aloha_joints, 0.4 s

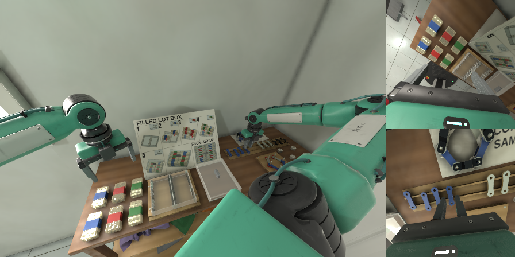R joints 50 110 -77 102 98 -63 21, 309 -704 46, 0 0 -100, -48 -88 0, 23. L joints 99 11 -84 98 99 -96 88, 497 -64 235, 0 0 -100, 0 -100 0, 110. Torso joints 541. Base. Camera 118 -63 589, 59 -56 -58, -69 -73 0
[1.720, 0.187, -1.469, 1.708, 1.734, -1.677, 1.538, 1.00, 0.877, 1.923, -1.345, 1.783, 1.709, -1.101, 0.359, 0.21, 0.541, 0.000, 0.000, 0.000]

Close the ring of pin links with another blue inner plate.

[1.721, 0.187, -1.468, 1.707, 1.735, -1.678, 1.537, 1.00, 0.875, 1.908, -1.372, 1.772, 1.706, -1.072, 0.379, 0.21, 0.540, 0.000, 0.000, 0.000]
